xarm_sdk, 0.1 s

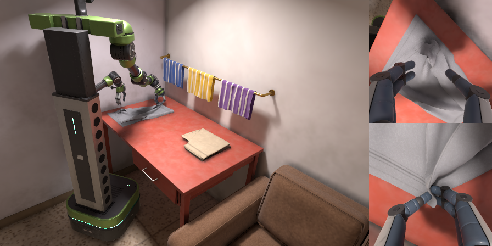R 663 -211 807, -6 -10 -99, -8 99 -9, 0, tips 0 -6 141, 12 8 144, -12 9 145. L 411 29 894, 0 0 -100, 100 3 0, 60, tips 0 39 146, 12 -38 147, -12 -38 147. Base. Camera -1262 -1049 1747, 84 26 -47, 32 -95 4
right.set_servo_cartesian([662.8, -210.6, 807.0, -174.6, -4.1, -175.9])
right.set_gripper_position(0)
right.move_thumb(0.0, -5.9, 141.5)
right.move_index(11.5, 8.4, 144.4)
right.move_middle(-11.5, 8.8, 144.5)
left.set_servo_cartesian([411.2, 28.5, 893.5, -179.8, 0.1, 91.8])
left.set_gripper_position(404)
left.move_thumb(0.0, 38.8, 145.8)
left.move_index(11.5, -38.3, 146.7)
left.move_middle(-11.5, -38.0, 146.5)
base.move(0.0, 0.0, 0.0)

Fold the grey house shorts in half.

right.set_servo_cartesian([662.8, -210.6, 806.9, -174.6, -4.1, -175.9])
right.move_thumb(0.0, 8.9, 133.5)
right.move_index(11.5, -4.6, 138.3)
right.move_middle(-11.5, -4.8, 138.3)
left.set_servo_cartesian([410.6, 26.8, 884.0, -179.7, 0.1, 102.8])
left.set_gripper_position(405)
left.move_thumb(0.0, 38.9, 145.9)
left.move_index(11.5, -38.2, 146.9)
left.move_middle(-11.5, -38.2, 146.5)
base.move(0.2, 0.2, 0.0)
